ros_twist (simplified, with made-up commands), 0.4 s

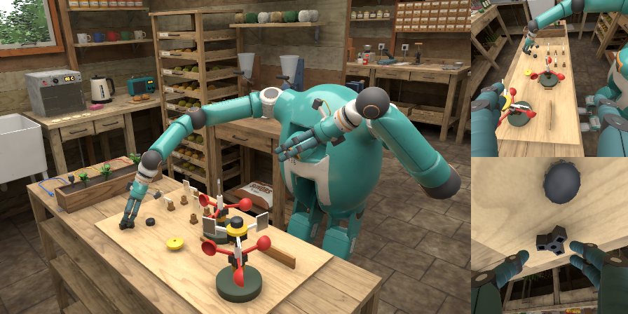R 659 -414 52, 43 -23 -87, 51 86 2, 60, tips 0 -39 146, 12 37 147, -12 38 147. L 428 170 383, 7 -78 -62, -99 0 -11, 126, tips 0 75 145, 12 -74 147, -12 -74 147. Base. Camera 1181 685 715, -66 -66 -36, -70 72 -3

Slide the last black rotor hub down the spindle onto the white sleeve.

right_twist: {linear: {x: 0.000, y: 0.005, z: -0.038}, angular: {x: 0.00, y: 0.00, z: -0.01}}
right_gripper: {position: 0.060}
right_thumb: {thumb_x: 0.000, thumb_y: 0.000, thumb_z: 0.000}
right_index: {index_x: 0.000, index_y: 0.000, index_z: 0.000}
right_middle: {middle_x: 0.000, middle_y: 0.000, middle_z: 0.000}
left_twist: {linear: {x: 0.000, y: 0.000, z: 0.000}, angular: {x: 0.00, y: 0.00, z: 0.00}}
left_gripper: {position: 0.126}
left_thumb: {thumb_x: 0.000, thumb_y: 0.000, thumb_z: 0.000}
left_index: {index_x: 0.000, index_y: 0.000, index_z: 0.000}
left_middle: {middle_x: 0.000, middle_y: 0.000, middle_z: 0.000}
cmd_vel: {linear: {x: 0.000, y: 0.000}, angular: {z: 0.000}}
